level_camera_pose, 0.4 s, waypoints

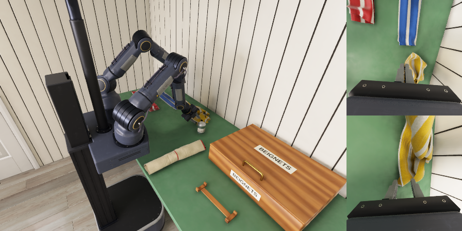R 157 752 1102, 53 79 33, 67 -62 41, 35. L 39 627 1267, 14 99 9, 84 -17 52, 2. Base. Camera 794, 0 55 84, 100 1 0
R539688526553579533567438541035 L510657567514599509584483552002 B500500500

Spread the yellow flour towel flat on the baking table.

R541691526
